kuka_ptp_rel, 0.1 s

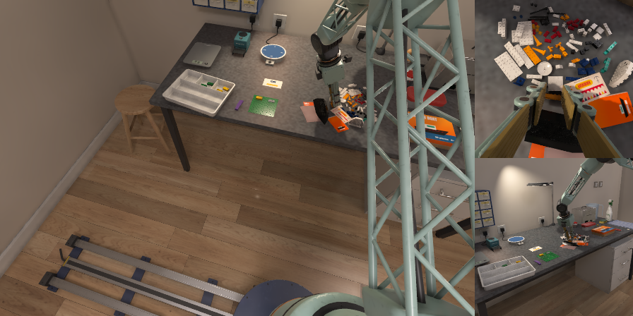R joints -9 64 76 -38 42 109, 1008 16 41, 14 -40 -91, -94 -33 0, 31. Torso joints 158. Camera 48 230 824, 53 16 -83, 28 -96 0

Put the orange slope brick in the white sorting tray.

PTP_REL {A1 -0.07, A2 -0.60, A3 0.16, A4 0.28, A5 0.35, A6 -0.32}
GRIP(21.2)
